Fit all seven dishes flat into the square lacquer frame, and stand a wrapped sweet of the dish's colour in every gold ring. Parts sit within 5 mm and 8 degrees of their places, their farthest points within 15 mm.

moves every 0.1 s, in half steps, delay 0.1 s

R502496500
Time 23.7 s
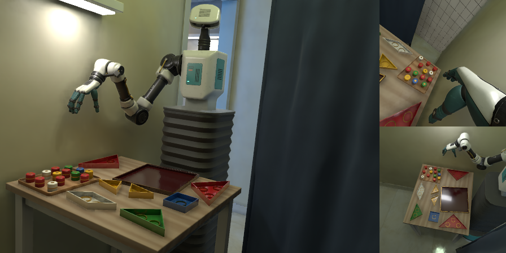C508 R390532559500600500449500414096t515488623i521606624m504606625r487607622l472604602e434539626

hold
Ri501500500r500489501l500498501
R504498501i502500500m501500500r500458494l502476507
Ri502500500m502500500r502437467l506446496
Rm502500500r503450448l507439468
Rl505462455
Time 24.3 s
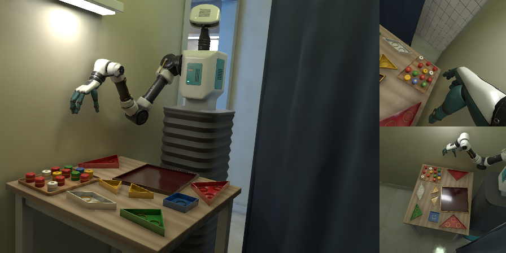C508 R390532559500600500449500414096t515488623i523605624m505606625r488562613l474576609e434539626

Rl501489465
Rl500500486
Rt500501500i500499500m500499500r500500495l500501494
Rt500512501i500485501m500488500
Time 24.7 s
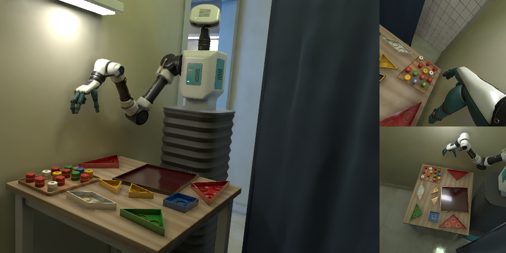C508 R390532559500600500449500414096t515488623i523605624m506606625r490540570l478538563e434539626

R502498500
Rt500514501i501487500m500488500
Rt500512500i501489500m500488500
Rt500513500i500488500m500488500
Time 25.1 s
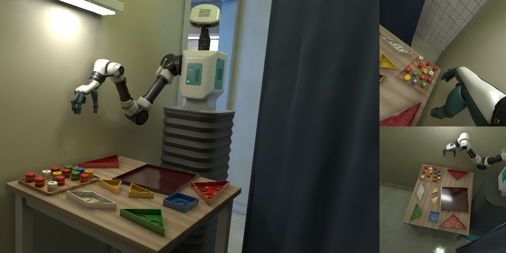C508 R390532559500600500449500414074t515502624i524589625m506593625r490540566l478539560e434539626

Rt500513500i500488500m500488500
Rt500512500i500488500m500488500
Rt500510500i500489500m500488500
Rt500509500i500495500m500489500
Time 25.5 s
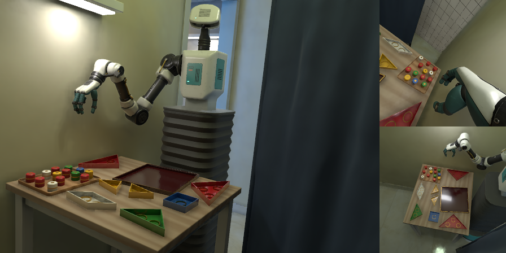C508 R390532559500600500449500414046t515516625i524575625m506579625r490540566l478539560e434539627

R506494500t500502500i500496500m500495500
Rt500503500m500497500
hold
Rt500508498i499496499m500495498r500501498l500500498
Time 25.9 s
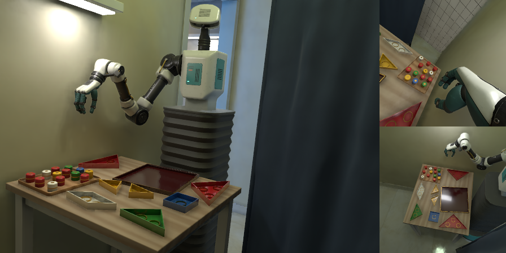C508 R390532559500600500449500414031t515523625i524568625m506569625r490540566l478539560e434539626

Rt500503499i500499499m500498499r500500499l500500499
Rt500501500i500501500m500501500 B500500501
Rt500498501m500502501r500500501 B499501507
B496504519
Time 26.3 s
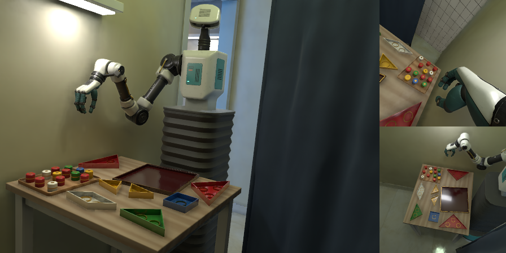C508 R390532559500600500449500414024t515527624i524566625m506567624r490540565l478539559e434539626

B493506534
B491508548
B489510559
B486512567
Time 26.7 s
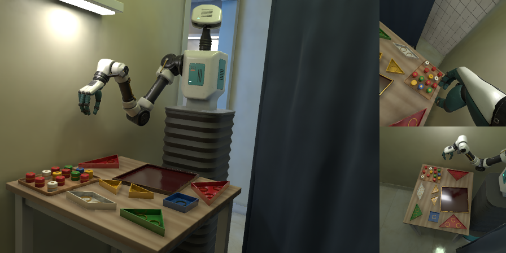C508 R400532549500600500457500410027t515526624i524568625m506568625r490540566l478539559e438539620

B485512572
B485512575
B485512575
B486512571
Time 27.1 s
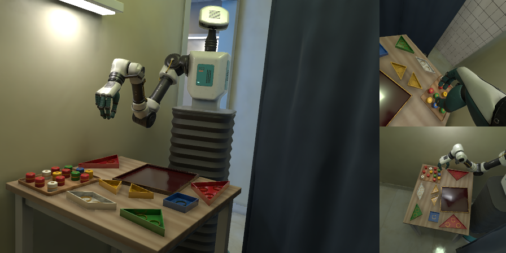C508 R426532530500600500477500403027t515526624i524568625m506568625r490540566l478539559e448539607

B487511565
B489509558
B491507546
B494506532
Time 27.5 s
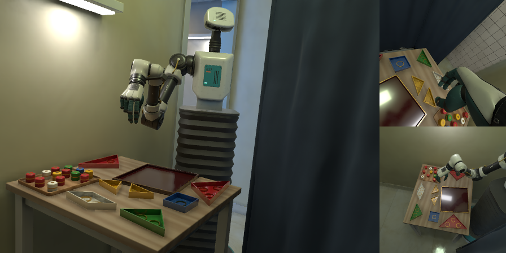C508 R453532517500600500496500400027t515526624i524568625m506568625r490540566l478539559e459539597

B497504518
B499501509
B501500512
B504500524
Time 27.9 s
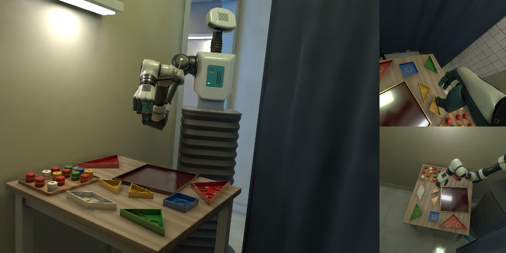C508 R463532514500600500503500400027t515526624i524568625m506568625r490540566l478539559e464539594

B506500539
B508501552
B509502562
B510502570
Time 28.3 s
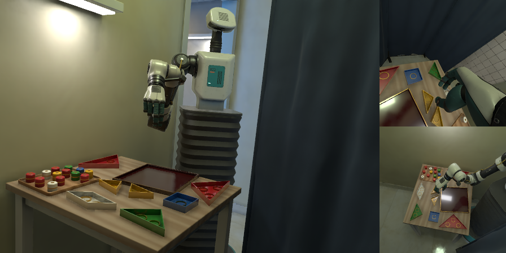C508 R476532506500600500514500401027t515526624i524568625m506568625r490540566l478539559e469539585

B511502574
B511502576
B510502574
B510502571
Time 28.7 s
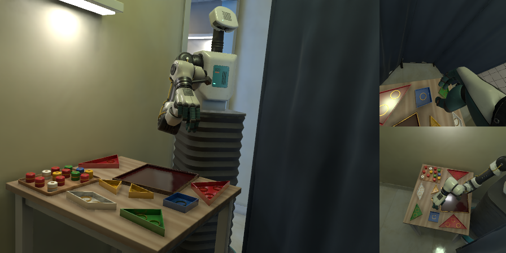C508 R507532492500600500534500406027t515526624i524568625m506568625r490540566l478539559e483539569

B509501564
B508501554
B506501542
B504501528
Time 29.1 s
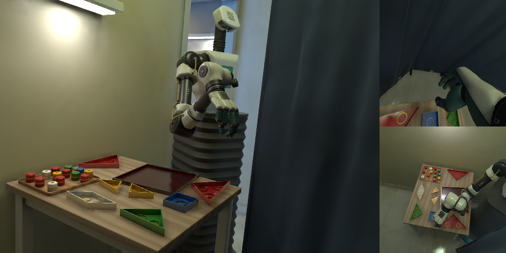C508 R536532486500600500552500414027t515526624i524568625m506568625r490540566l478539559e498539557

B502500515
hold
hold
hold
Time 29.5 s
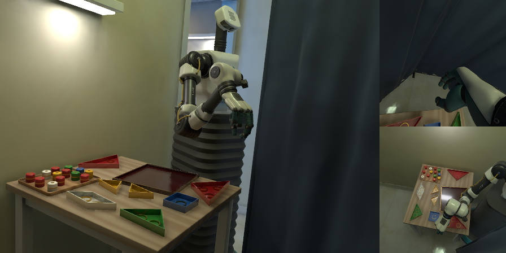C508 R545532486500600500556500417027t515526624i524568625m506568625r490540566l478539559e502539554

hold
hold
E496499
E479496
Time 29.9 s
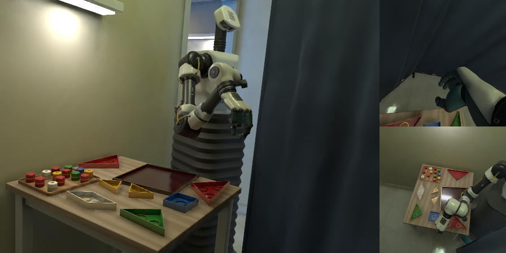C508 R544532486500600500556500417027t515526624i524568625m506568625r490540566l478539559e502539554

E449489
E415482
E385476
E366473
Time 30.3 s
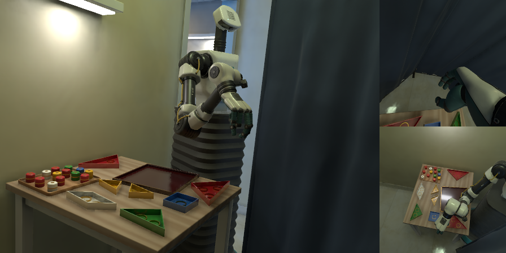C508 R544532486500600500556500417027t515526624i524568625m506568625r490540566l478539559e502539554

E361472
E373474
E398478
E433486
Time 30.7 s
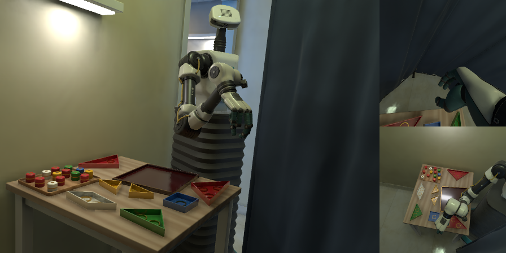C508 R544532486500600500556500417027t515526624i524568625m506568625r490540566l478539559e502539554

hold
hold
hold
hold
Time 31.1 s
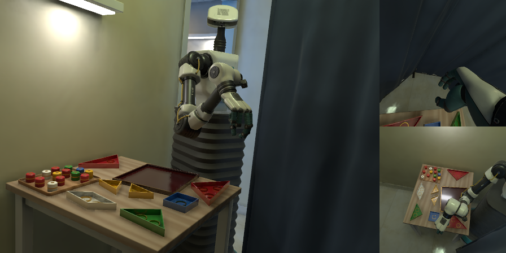C508 R544532486500600500556500417027t515526624i524568625m506568625r490540566l478539559e502539554

hold
hold
R490496497500506500500
R477496488500512500500
R458498475500520502500
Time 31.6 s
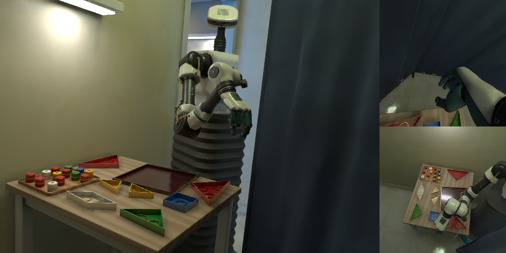C508 R543532485500600500554500416027t515526624i524568625m506568625r490540566l478539559e501539554

R441498465502528502500
R430496458502534502500
R426498456502538500500
R424502454502540500500
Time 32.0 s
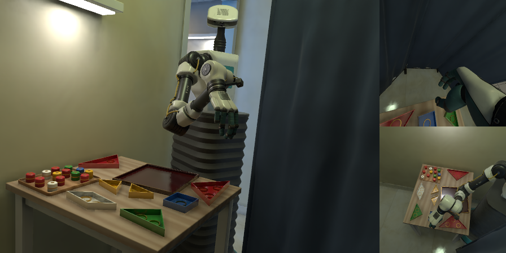C508 R530532477499600502535502406027t515526624i524568625m506568625r490540566l478539559e490535550

R422506454502538502500
R424512454500538502500
R424518454500538502500
R424526454502538500500
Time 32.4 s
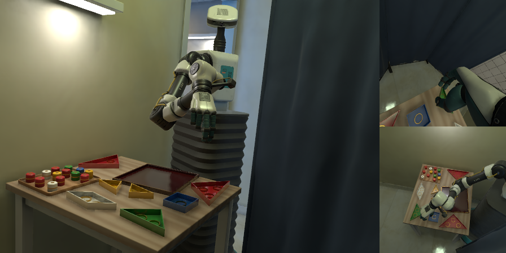C508 R514535467500600504507504400027t515526624i524568625m506568625r490540566l478539559e476529547

R422532452502538500500
R424538454502538500500
R424546454502538502500
R426556456500538502500
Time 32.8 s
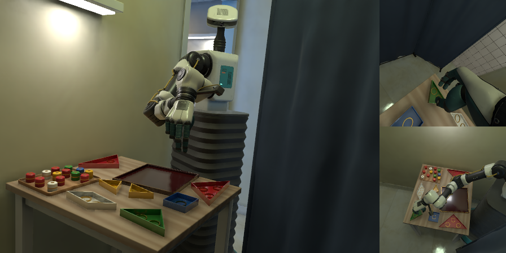C508 R497543456502600506480506402027t515526624i524568625m506568625r490540566l478539559e470525545

R428566458500536500500
R433576462500534500500
R441582465500530500500
R451590470500524500500
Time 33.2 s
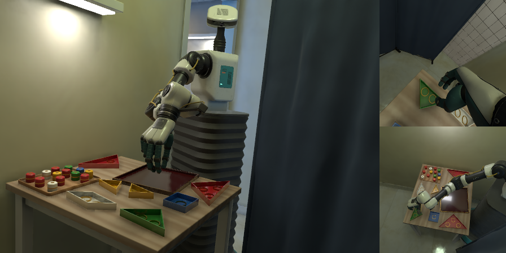C508 R482557447504600507455507411027t515526624i524568625m506568625r490540566l478539559e472524544

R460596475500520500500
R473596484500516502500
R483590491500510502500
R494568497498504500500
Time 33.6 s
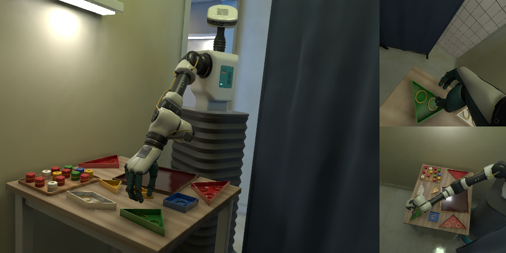C508 R473578442505600507443509418027t515526624i524568625m506568625r490540566l478539559e480525541

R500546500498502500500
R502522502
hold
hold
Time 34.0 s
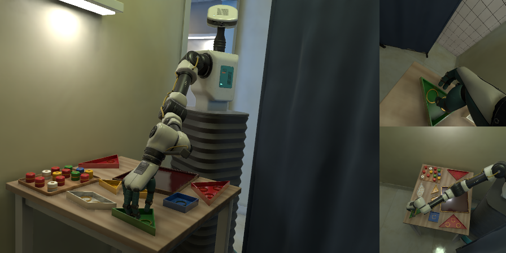C508 R473587441505600507442508419027t515526624i524568625m506568625r490540566l478539559e486525539

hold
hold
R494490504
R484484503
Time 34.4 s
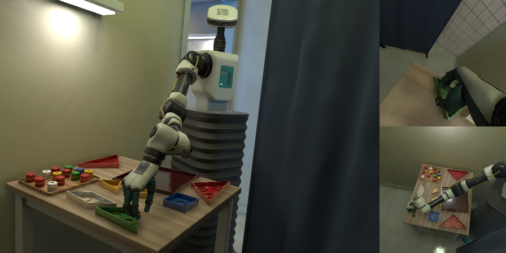C508 R473587441505600507442508419027t515526624i524568625m506568625r490540566l478539559e486525539

R468486503
R458492502
R460502503500498500500
R472506504
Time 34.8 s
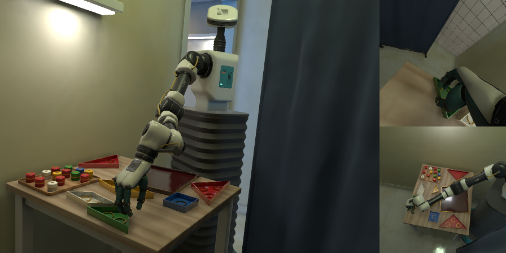C508 R466586441504600507442508419027t515526624i524568625m506568625r490540566l478539559e482524539

R490504503
R498498502
hold
hold
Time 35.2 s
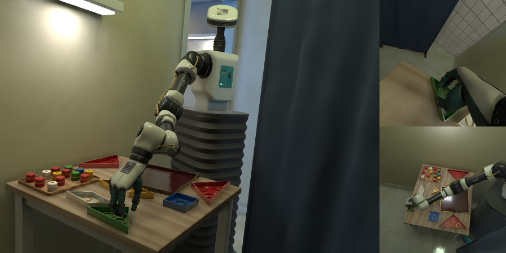C508 R463587441505600507443508418027t515526624i524568625m506568625r490540566l478539559e482523538

hold
hold
hold
R500494504
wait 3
R490484505496500502500
R476476506494500504500
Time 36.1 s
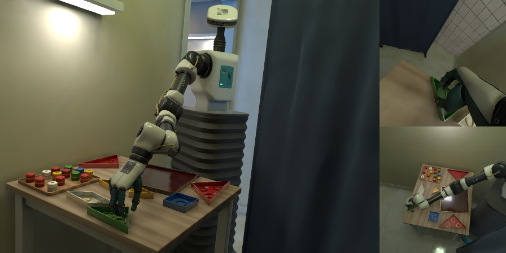C508 R463587441505600507443508418027t515526624i524568625m506568625r490540566l478539559e481523538

R452480506489500507500
R436492505485500509500
R442504505487500509500
R460512503491500507500
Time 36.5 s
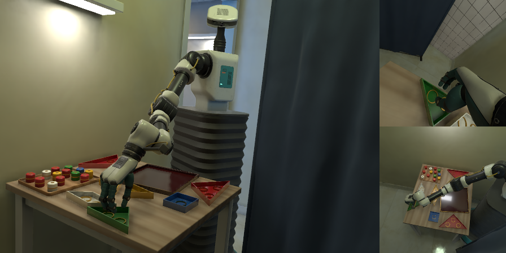C508 R452585441499600498443498418027t515526624i524568625m506568625r490540566l478539559e473524543

R482510504
hold
hold
hold
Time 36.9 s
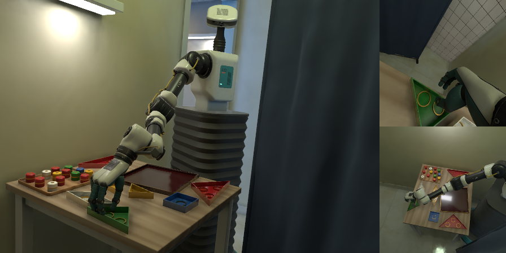C508 R449587441497600495443494418027t515526624i524568625m506568625r490540566l478539559e472524543

hold
R500514502498498500500t500505500i500496500m500495500
R500530500
R502530502t500505500i500495500m500495500
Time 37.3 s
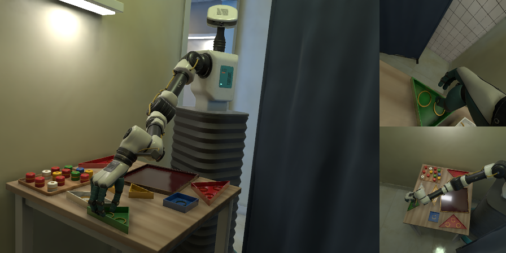C508 R448590441497600495444494418022t515528624i524566625m506565625r490540566l478539559e473524543

R504516504t500504500i500495500m500495500
Rt500504500i500495500m500495500
Rt500504500i500495500m500495500
R500494504t500504500i500495500m500495500
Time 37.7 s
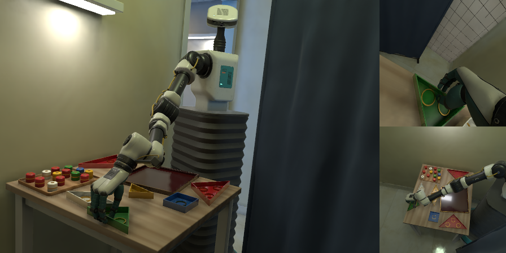C508 R449593441497600495444494418011t515534624i524560625m506559625r490540566l478539559e477524541

Rt500504500i500495500m500495500
Rt500504500i500495500m500495500
Rt500504500i500495500m500495500
Rt500502500m500499500
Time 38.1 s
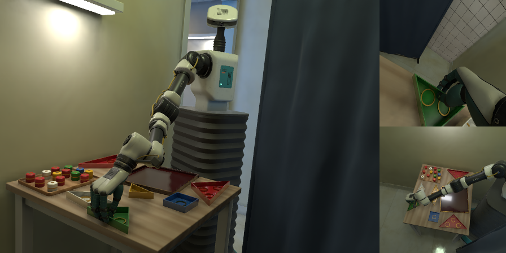C508 R449593441497600495444494418001t515538625i524554626m506554626r490540566l478539559e477524541

R500494504t500506498i499498499m500498498r500500499
R500482504t501513495i498496497m500495496r500500497l501501498
R500466504t502516494i498494497m500493496
R500448504r500500497l501501497
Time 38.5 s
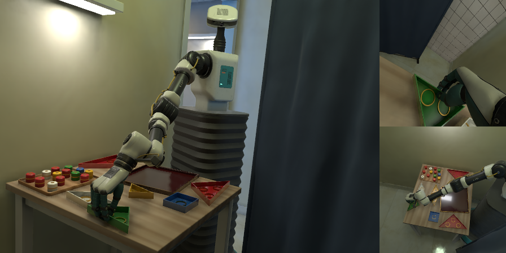C508 R449591441497600495444494418000t515539624i523553625m507553625r490540564l479540557e475524542

R505436508500498500500i499492497r500500497
R517430517500492500500t501515494m499493497r500500497l500500498
R533434531502482500500r500500497l500500498
R550452548504472498500
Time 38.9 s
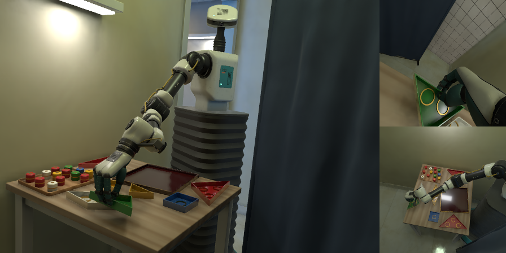C508 R451580443496600494447493416000t516539624i524553625m507553625r490540561l479540555e467524547

R563470559504466498500r500501497l500501498
R572488564504462498500
R571494562504462498500
R569498560504462498500r499501498l500501498
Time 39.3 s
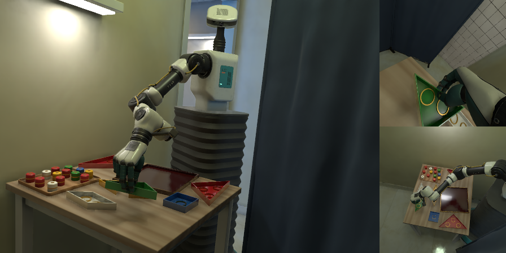C508 R464575454498600496469495405000t516539624i524553625m507552625r490541558l479541553e451522557

R570498562504462500500
R569498560504462500500
R571496560504462500500r500502499
R571498560504462500500
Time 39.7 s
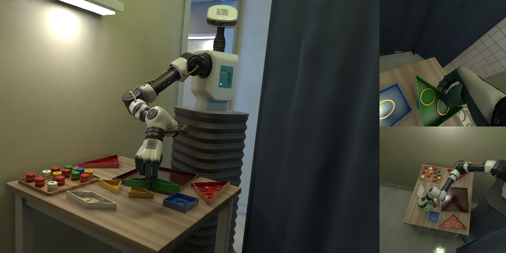C508 R478575467499600498496498400000t516539624i524553625m507552625r490542556l478542551e443518564

R569498560506462499500
R569498560506462499500
R569496558504462500500
R571498558504464500500
